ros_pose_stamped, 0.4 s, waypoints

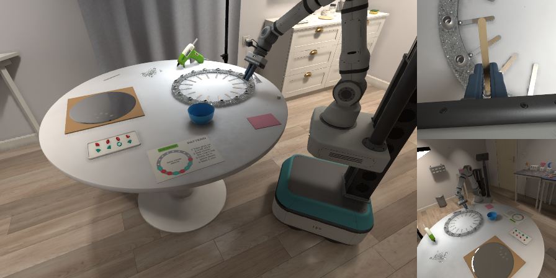R 530 -10 71, 32 44 -84, 81 -58 1, 9. Base. Camera 260 1097 557, 32 -72 -62, -92 -39 -2
pose: {position: {x: 0.5302, y: -0.0096, z: 0.0711}, orientation: {x: -0.853, y: -0.438, z: -0.255, w: 0.127}}
gripper: {position: 0.0089}
base: {forward: 0.0000, left: 0.0000, turn_left: 0.000}

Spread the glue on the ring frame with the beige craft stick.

pose: {position: {x: 0.5256, y: -0.0127, z: 0.0558}, orientation: {x: -0.853, y: -0.438, z: -0.255, w: 0.127}}
gripper: {position: 0.0065}
base: {forward: -0.0003, left: 0.0000, turn_left: 0.000}
